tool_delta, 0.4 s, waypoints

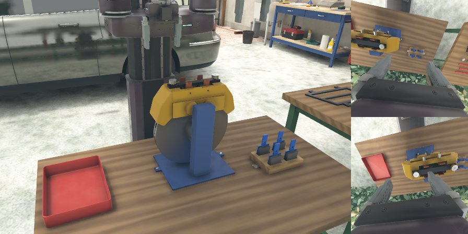R -41 199 911, 0 100 0, 93 0 37, 94. L 269 132 1025, 0 100 0, 93 0 37, 94. Base. Camera 1377, 1 46 89, 100 -1 0

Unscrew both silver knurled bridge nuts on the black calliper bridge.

R497501490499500552444 L491467500500500555444 B500500500
